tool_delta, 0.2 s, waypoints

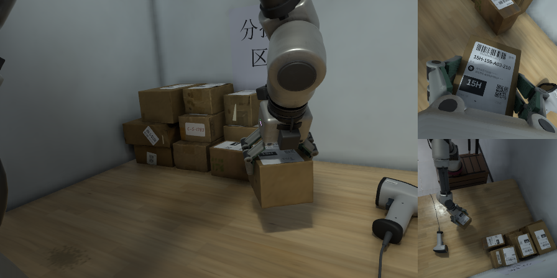R 118 220 640, -3 82 58, 100 0 6, 99. Camera 1115, -2 25 97, 100 8 0

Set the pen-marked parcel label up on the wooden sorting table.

R456505523496499507490
